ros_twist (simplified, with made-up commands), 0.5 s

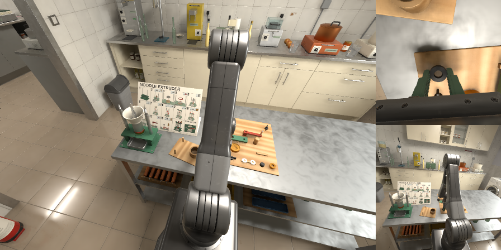R 443 -45 32, 0 0 -100, 100 -3 0, 31. Base. Head 13 45. Camera -88 19 762, 69 16 -71, 23 -97 0

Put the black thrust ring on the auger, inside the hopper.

twist: {linear: {x: 0.003, y: 0.130, z: 0.178}, angular: {x: 0.00, y: 0.00, z: 0.00}}
gripper: {position: 0.029}
cmd_vel: {linear: {x: 0.000, y: 0.000}, angular: {z: 0.000}}
head: {pan: 0.00, tilt: 0.00}
